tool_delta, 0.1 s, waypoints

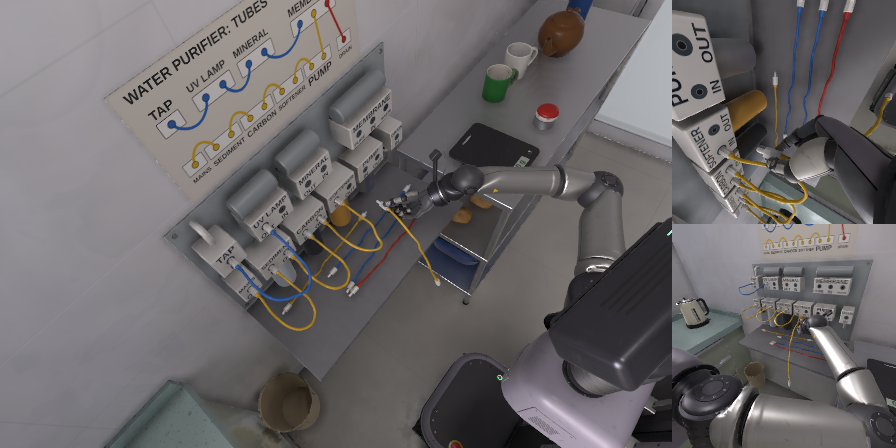R 13 793 521, -99 -8 -11, -9 99 5, 3, tips 14 29 104, 13 51 105, 6 38 52, -8 36 46. Base. Camera 1786, -13 85 51, 99 15 0

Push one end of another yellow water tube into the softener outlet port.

R535506537493504515497t502509497i502491497m500500500r500500500 B500500500
